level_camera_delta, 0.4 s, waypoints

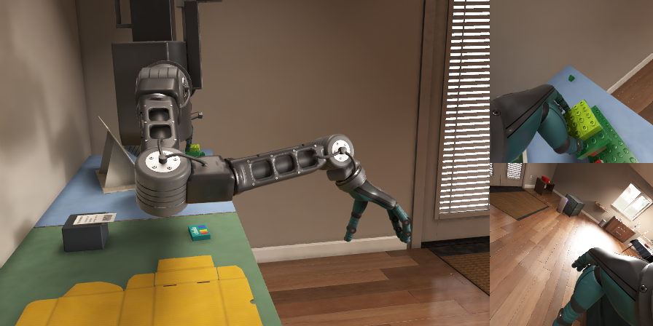R 275 408 978, 0 100 0, 100 0 4, 96, tips 15 -12 123, 21 106 124, 4 106 125, -13 107 122. L -270 433 2153, 0 100 1, 3 1 -100, 37, tips 14 -13 124, 13 -84 125, 6 -45 63, -10 -43 56. Base. Camera 1334, -1 23 97, 100 3 0

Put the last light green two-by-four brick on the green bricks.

R500499497500500500500t500500500 L499507497498499500486t500500500i500501500m500500500r500500500 B500500500
